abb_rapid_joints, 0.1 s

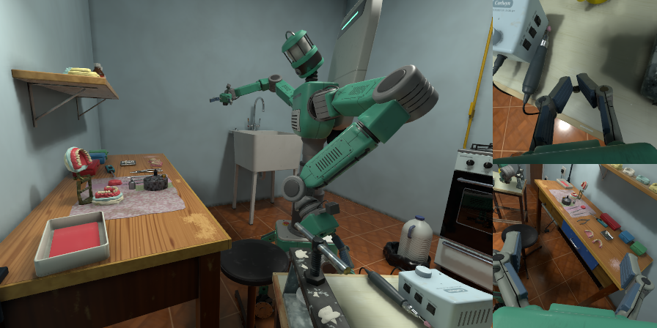R joints 145 48 20 89 25 -62 72, 548 -298 475, 17 94 -31, 98 -15 9, 116. L joints 71 105 57 116 42 88 158, 66 735 58, -46 61 -64, 80 60 0, 9. Torso joints 218. Base. Camera 275 1230 391, 6 -98 -20, -100 -7 4
T_ROB_R: MoveAbsJ [144.6,48.5,20.3,89.4,24.6,-62.4,71.9], vmax, fine, tool0;
T_ROB_R: g_MoveTo 116.0;
T_ROB_L: MoveAbsJ [71.2,105.1,56.7,116.0,41.5,87.5,157.9], vmax, fine, tool0;
T_ROB_L: g_MoveTo 9.1;
Set_torso [218.0];
Set_base [0.0,0.0,0.0];

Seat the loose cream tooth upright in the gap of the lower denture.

T_ROB_R: MoveAbsJ [144.6,48.5,20.3,89.5,24.5,-62.4,71.8], vmax, fine, tool0;
T_ROB_L: MoveAbsJ [71.4,104.2,59.2,120.3,37.6,90.8,154.9], vmax, fine, tool0;
T_ROB_L: g_MoveTo 6.7;
Set_torso [219.0];
